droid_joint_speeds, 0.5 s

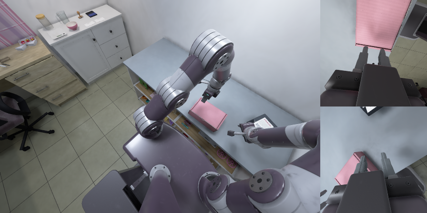R joints 0 18 20 130 0 -19 36, 442 -190 161, 52 0 -86, -51 -81 -30, 38. L joints -14 44 -12 112 1 36 -74, 462 88 164, 1 -1 -100, -100 -5 0, 30. Torso joints 732. Base. Camera -13 43 787, 32 32 -89, 70 -71 0

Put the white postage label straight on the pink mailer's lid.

[0.13, 0.21, 0.30, -0.14, 0.01, -1.01, 0.87, 0.52, 0.03, -0.05, 0.00, 0.05, 0.00, 0.00, -0.03, 0.69, 0.000, 0.000, 0.000, 0.000]
